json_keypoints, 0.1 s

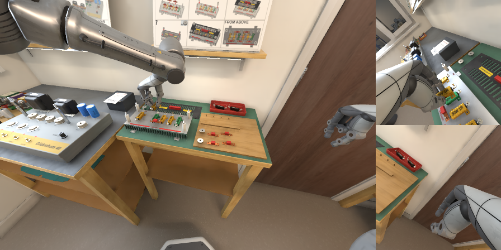R 366 -474 138, 0 1 -100, 95 -31 0, 8, tips 16 33 134, 16 68 136, 7 47 80, -11 43 71. L 634 101 127, 0 0 -100, -37 -93 0, 11, tips 16 -36 134, 25 -63 136, 7 -64 135, -11 -47 60. Base. Head -5 41. Camera 138 -9 421, 76 -6 -65, -8 -100 0
{"right": {"points": [365.6, -475.0, 257.6, 352.4, -469.8, 137.6, 379.5, -478.6, 137.7], "thumb": [15.6, 32.9, 134.1], "index": [16.5, 68.0, 135.7], "middle": [7.0, 47.1, 80.1], "ring": [-11.0, 43.3, 71.0]}, "left": {"points": [634.3, 100.5, 246.9, 628.5, 86.2, 126.9, 639.9, 115.2, 126.9], "thumb": [16.1, -36.0, 134.3], "index": [25.4, -63.1, 135.7], "middle": [7.1, -63.6, 134.9], "ring": [-10.9, -47.1, 60.1]}, "base": [0.0, 0.0, 0.000], "head": [-0.082, 0.708]}

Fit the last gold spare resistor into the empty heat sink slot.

{"right": {"points": [365.9, -474.7, 257.9, 352.7, -469.8, 137.9, 379.7, -478.5, 137.9], "thumb": [15.5, 33.0, 134.1], "index": [16.3, 67.7, 135.6], "middle": [7.0, 47.2, 80.3], "ring": [-11.0, 43.2, 71.1]}, "left": {"points": [644.2, 145.2, 223.1, 640.8, 135.9, 103.1, 647.1, 154.9, 103.1], "thumb": [16.2, -51.1, 129.0], "index": [23.8, -54.2, 132.7], "middle": [6.6, -57.0, 132.1], "ring": [-10.8, -47.2, 60.1]}, "base": [0.0, 0.1, 0.000]}
